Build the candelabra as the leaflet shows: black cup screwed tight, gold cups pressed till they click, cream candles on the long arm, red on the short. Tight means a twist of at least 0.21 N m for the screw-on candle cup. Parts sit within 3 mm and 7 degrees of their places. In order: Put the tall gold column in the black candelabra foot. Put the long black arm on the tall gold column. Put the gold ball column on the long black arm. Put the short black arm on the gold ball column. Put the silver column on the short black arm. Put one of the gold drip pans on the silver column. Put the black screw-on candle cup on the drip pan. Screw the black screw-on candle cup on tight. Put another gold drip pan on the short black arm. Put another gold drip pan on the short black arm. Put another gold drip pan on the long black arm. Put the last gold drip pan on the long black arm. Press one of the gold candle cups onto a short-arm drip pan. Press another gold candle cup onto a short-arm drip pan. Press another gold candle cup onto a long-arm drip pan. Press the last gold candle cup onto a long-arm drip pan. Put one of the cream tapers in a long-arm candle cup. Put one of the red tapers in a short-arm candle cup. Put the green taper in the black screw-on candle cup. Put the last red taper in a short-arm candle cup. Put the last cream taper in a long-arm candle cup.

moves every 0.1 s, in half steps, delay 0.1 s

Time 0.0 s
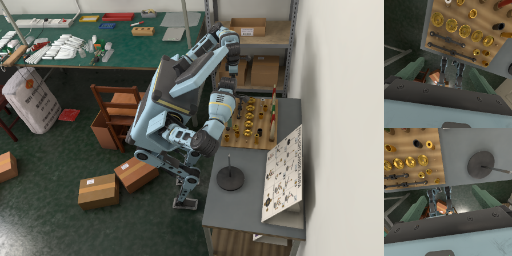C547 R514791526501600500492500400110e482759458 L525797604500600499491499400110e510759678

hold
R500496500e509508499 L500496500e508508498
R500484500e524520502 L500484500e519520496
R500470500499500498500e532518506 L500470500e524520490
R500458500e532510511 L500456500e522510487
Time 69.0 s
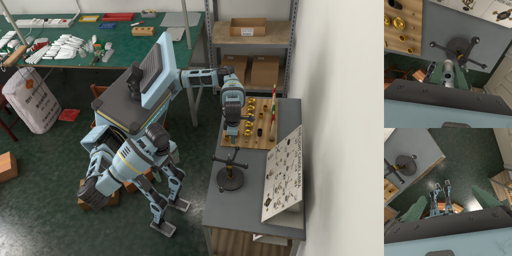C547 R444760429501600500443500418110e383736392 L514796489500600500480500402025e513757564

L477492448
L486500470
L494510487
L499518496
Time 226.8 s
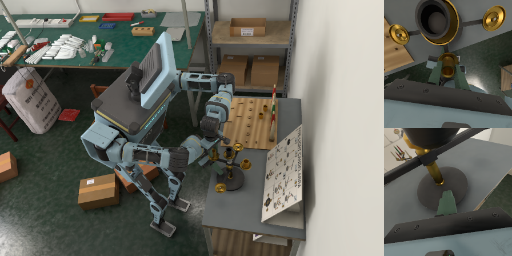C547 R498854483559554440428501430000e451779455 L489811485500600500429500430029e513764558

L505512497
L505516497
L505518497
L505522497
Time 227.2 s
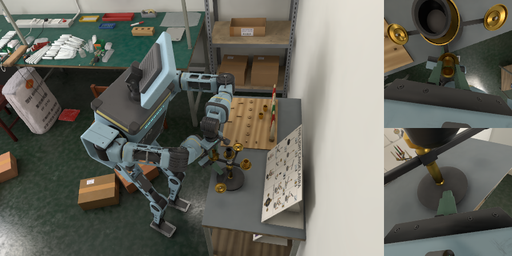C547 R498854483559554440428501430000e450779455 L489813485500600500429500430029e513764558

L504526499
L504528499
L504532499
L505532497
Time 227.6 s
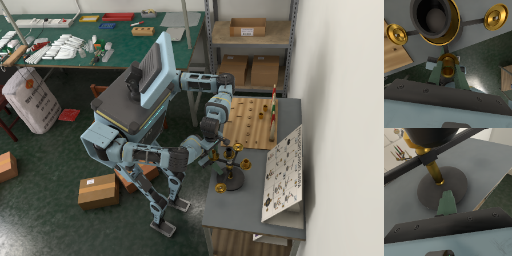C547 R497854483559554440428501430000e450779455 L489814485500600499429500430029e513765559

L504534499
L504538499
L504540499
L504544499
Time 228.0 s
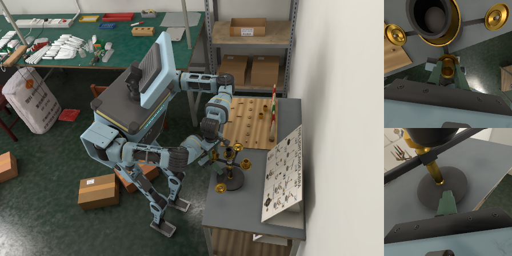C547 R497854483559554440428501430000e450779455 L489815485500600499429499430029e513766559

R506504497500500500500 L506504497
hold
L505504497500500500500
hold
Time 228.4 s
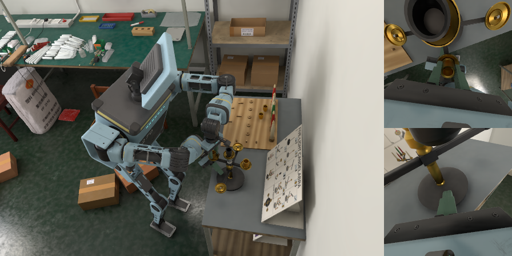C547 R498854483560553440428501430000e451779455 L489815485499600500429499430029e513766558

hold
R500504498502500502500
hold
L504504499
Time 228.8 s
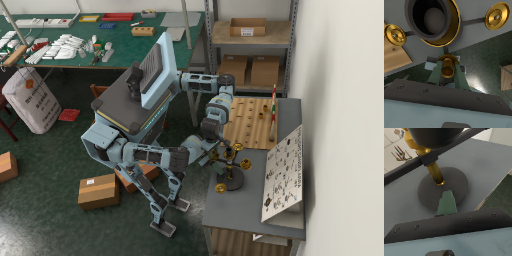C547 R498854483559554440428501430000e451779455 L489815485499600500429499430029e513766558

L504502499
L504500499
L504498499
hold
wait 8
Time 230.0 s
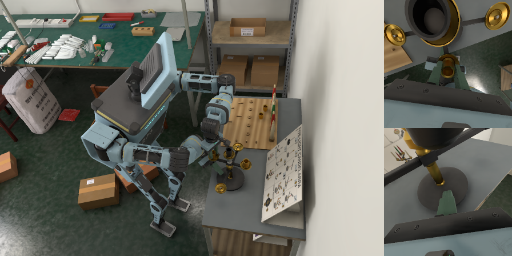C547 R498854483559554440428501430000e451779455 L489815485499600499429499430029e513766559

hold
L500500500500500500500
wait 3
L502500500500500500517
hold
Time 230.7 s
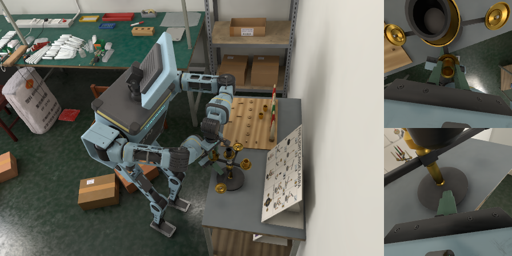C547 R498854483559554440428501430000e451779455 L489815485499600499429499430029e513766559

hold
hold
hold
L500492498
L502480498
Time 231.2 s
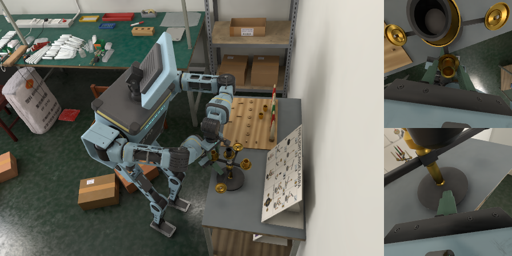C547 R498854483559554440428501430000e451779455 L489814485499600499429499430046e513766559

L504468499
L502462500
L504464503
L505472507
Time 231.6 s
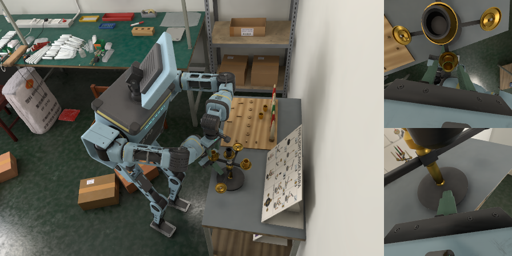C547 R498854483559554440428501430000e451779455 L489807485499600499429499430046e513762558

L514476518500498500500
L524478532500496500503
L538486550500492500500
L551498570500490500500
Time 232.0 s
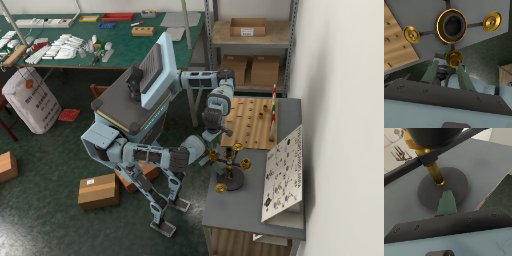C547 R498854483559554440428501430000e451779455 L492802489499600499430499429046e513760563

L560510581500488500500
L561518585502488500500
L559524583502488500500e498510591
L562532581500486500500e492512590
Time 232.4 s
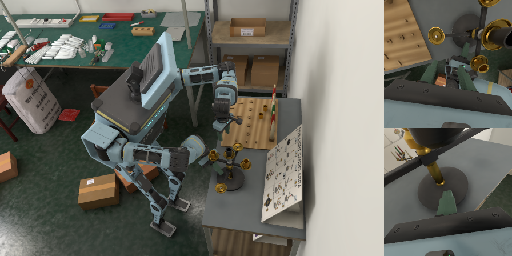C547 R498854483559554440428501430000e451779455 L506804507499600499437499423049e515762581

L562536579500484500500
L564536579500484500500
L564536577500484500500
L564538579500484500500
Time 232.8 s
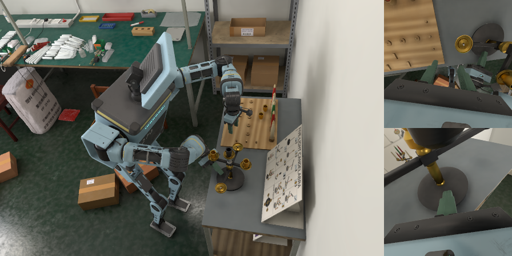C547 R498854483559554440428501430000e451779455 L519812524499600498446498416049e512765600

L562538579502484498500
L562536577502484498500
L564536577500484500500
L564536579500484500500e478502543
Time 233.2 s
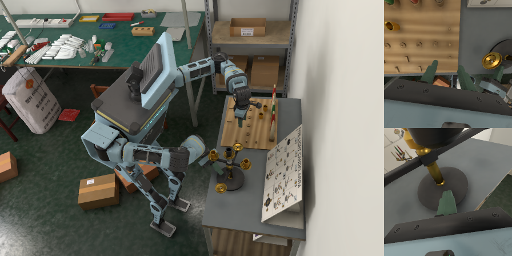C547 R498854483559554440428501430000e451779455 L533820541500600499457499410049e507769613

L564538579500484500500
L564536577500486498500
L562538577500486498500
L562538577500486500500
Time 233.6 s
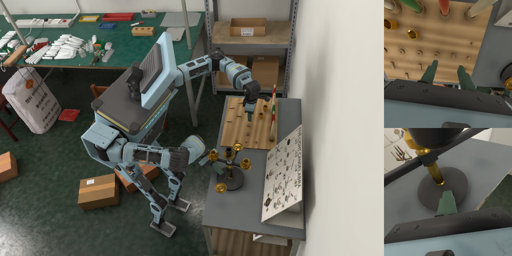C547 R498854483559554440428501430000e451779455 L547828558500600499467499406049e503770622

L562540577500488500500
L562540577500488498500
L555536568500490498500
L543532554500494500500
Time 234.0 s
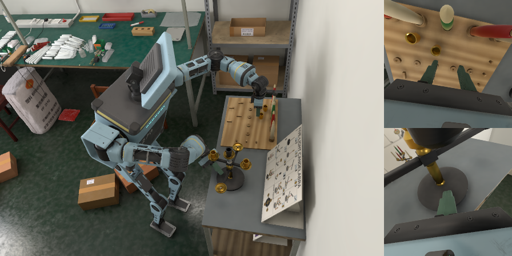C547 R498854483559554440428501430000e451779455 L559835573500600498475498403049e501772625

L528526532
L514520516
L505512505
hold
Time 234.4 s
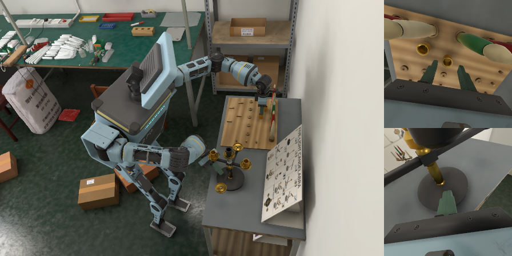C547 R498854483559554440428501430000e451779455 L565841582500600498478498402049e501774624

hold
hold
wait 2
L496500499
hold
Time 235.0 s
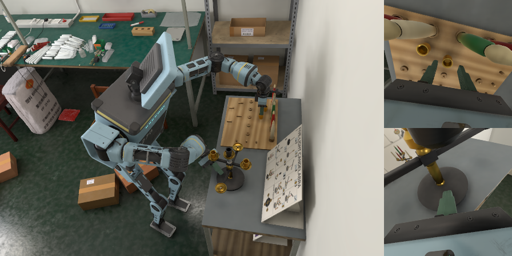C547 R498854483559554440428501430000e451779455 L565841581500600498478498402049e501774624

hold
L500500500500498500500
hold
hold
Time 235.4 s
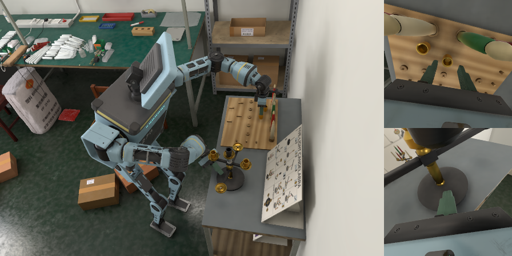C547 R498854483559554440428501430000e451779455 L565841581501600498479498402049e501774624

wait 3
L502508500
L502520500
L500534500502500500500
L500540500
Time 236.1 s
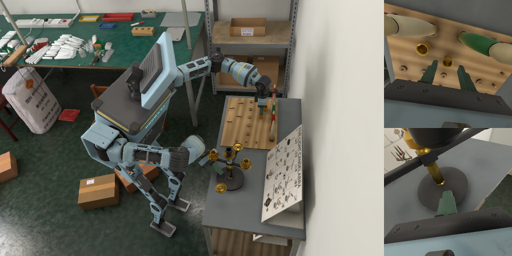C547 R498854483559554440428501430000e451779455 L565843582500600498479498402049e501775624

L500538500e503506494
L500532500e503502494
L500522500
L500518500
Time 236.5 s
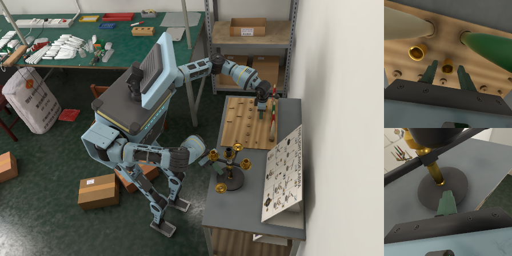C547 R498854483559554440428501430000e451779455 L565851582500600499479499402049e502777622

hold
hold
hold
hold
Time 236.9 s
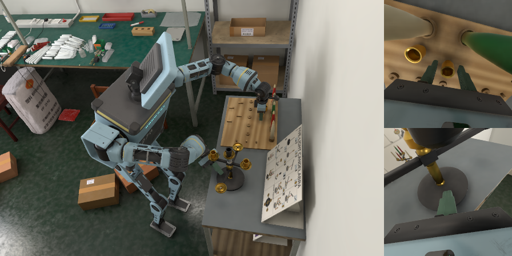C547 R498854483559554440428501430000e451779455 L565854582500600499479499402049e502777622

hold
hold
hold
hold
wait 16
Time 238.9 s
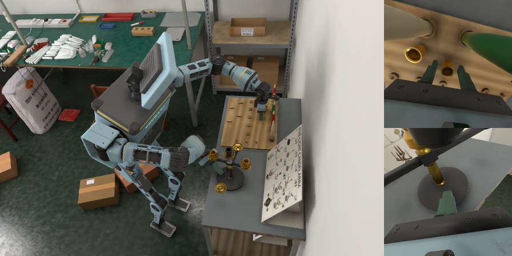C547 R498854483559554440428501430000e451779455 L565853582500600499479499402049e502777622

hold
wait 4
L500502500500500500466
hold
hold
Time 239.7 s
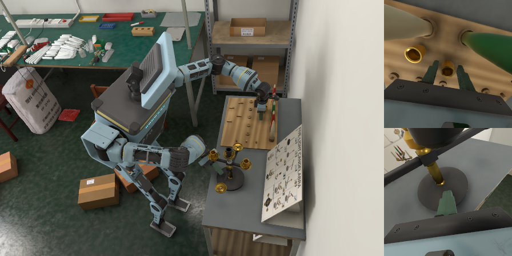C547 R498854483559554440428501430000e451779455 L565854582500600499479499402038e502777622

hold
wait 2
R500508498 L502494500
R501516496501500504500 L502484500
R499522496503500506500 L501478496
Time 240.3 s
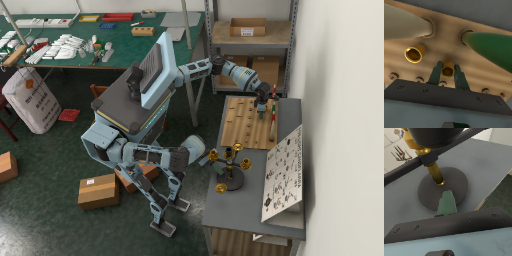C547 R498854483559554440428502430000e451779455 L565853582500600499479499402029e502777622

R497526495 L497480490
R499528496503500506500 L493478475
L488470456500502500500
R501528494 L481462435
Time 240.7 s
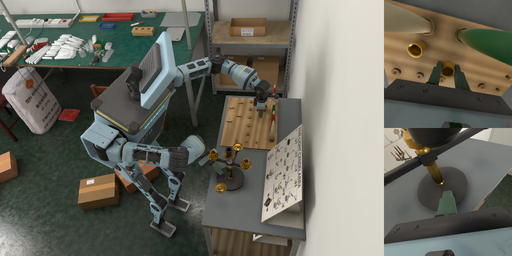C547 R498854483559554440428501430000e450779455 L563848579501600499479499402029e502776622

L475454418500502502500
L472452409500502502500
L473450405500504500500
L471454405
